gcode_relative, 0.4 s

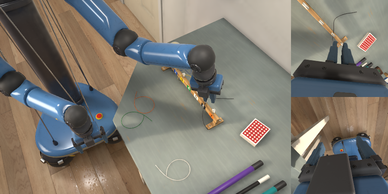R 515 100 752, 0 0 -100, 0 -100 0, 94. L 622 545 930, 4 23 -97, 73 66 19, 16. Camera 1013 194 1676, -55 17 -82, 40 91 -8

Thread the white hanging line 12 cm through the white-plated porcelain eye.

T2 G91 G1 X51.8 Y-98.9 Z2.6 A-5.6 B-5.1 C19.8 S16.0
